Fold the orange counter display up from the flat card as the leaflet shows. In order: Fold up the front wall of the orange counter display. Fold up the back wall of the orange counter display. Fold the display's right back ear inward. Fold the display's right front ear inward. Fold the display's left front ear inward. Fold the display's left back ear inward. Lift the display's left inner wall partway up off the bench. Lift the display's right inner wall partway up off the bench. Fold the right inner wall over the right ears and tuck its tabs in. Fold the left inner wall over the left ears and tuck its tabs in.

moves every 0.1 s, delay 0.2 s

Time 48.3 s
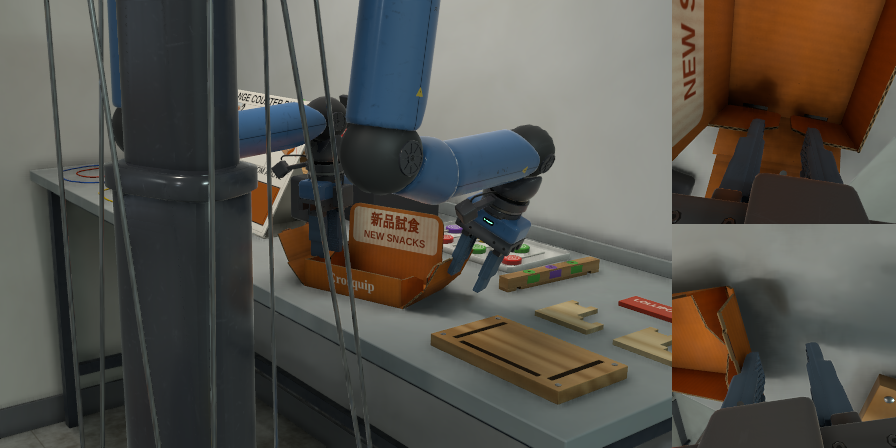C514 R547604581466590529573544448038e513543506 L495607619501600501442501419034e430545573

R472503520505500507500
R476506518501500502495
R485509512498500498500
R494513506495500494491 L498511499
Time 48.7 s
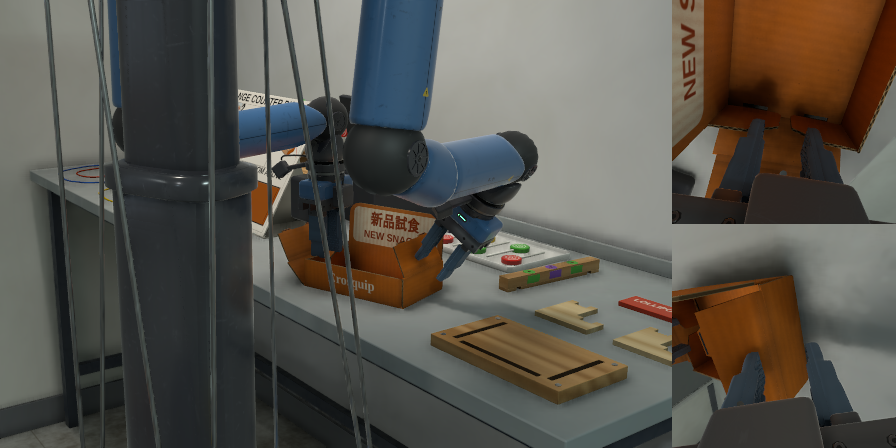C514 R535604590456582536567557452038e515543505 L495606619501600500442501419034e430545573

R499513502492500490500
R501510501490500486493
R501509501490500485500
R502510501490500486500
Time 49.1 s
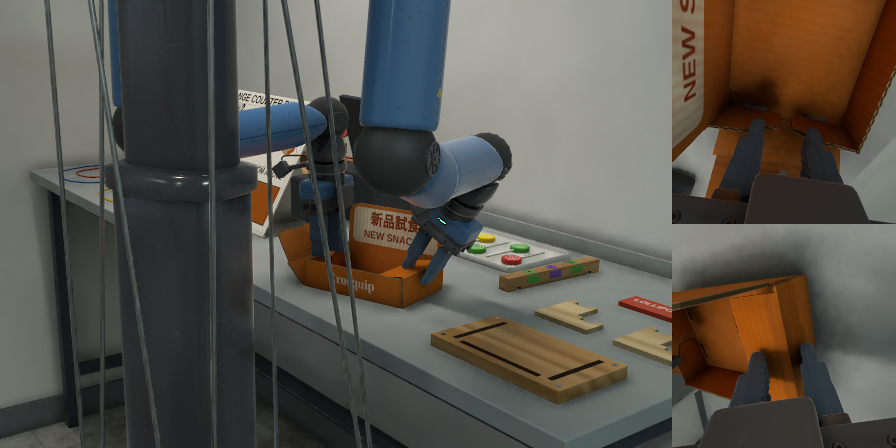C514 R532608592466590528573544448026e519543504 L495607619501600501442501419034e430545573

R503509500490500486500
R504507499491500487500
R504503499492500489500
R504500499494500491482
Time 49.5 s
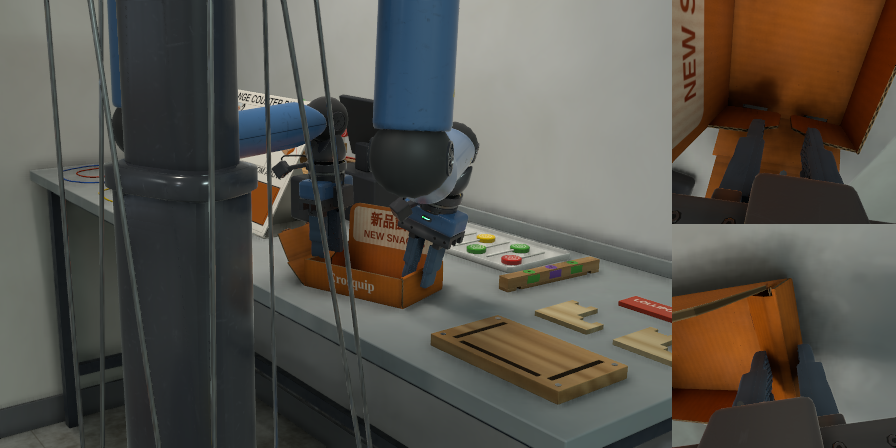C514 R533610592486598515580520443025e523544507 L495607619501600500442501419034e429545573

R504500499496500495500
hold
hold
hold
